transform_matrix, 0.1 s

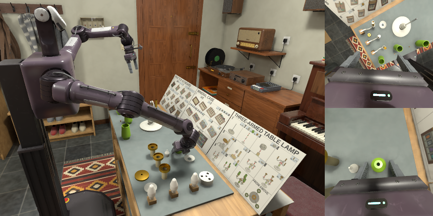R 627 -231 32, 1 61 -79, 100 -2 0, 62. L 528 363 371, 18 -11 -98, -53 -85 0, 110. Base. Camera 195 -1059 714, 34 85 -41, 93 -36 1
right matrix: 0.022 1.000 0.012 0.627 0.790 -0.025 0.613 -0.231 0.613 -0.004 -0.790 0.032; gripper: 0.062
left matrix: 0.827 -0.534 0.175 0.528 -0.522 -0.846 -0.112 0.363 0.208 0.002 -0.978 0.371; gripper: 0.110
base: 0.000 0.000 0.000

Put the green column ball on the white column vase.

right matrix: 0.022 1.000 0.014 0.627 0.789 -0.026 0.613 -0.231 0.614 -0.003 -0.790 0.032; gripper: 0.022
left matrix: 0.827 -0.534 0.175 0.529 -0.522 -0.846 -0.112 0.363 0.208 0.001 -0.978 0.371
